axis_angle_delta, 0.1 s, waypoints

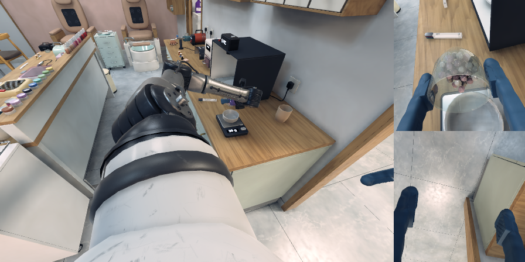R 372 58 356, 0 0 -100, 0 100 0, 100. L 427 704 129, 0 83 -56, 100 0 0, 63. Camera 62 79 583, 20 69 -70, 96 -27 0

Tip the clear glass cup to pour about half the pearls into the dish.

right position: 0.0 0.0 0.0
left position: 0.0 -0.6 -1.6; rotation: 0.76 -0.63 0.18 15.0; gripper: 5.0
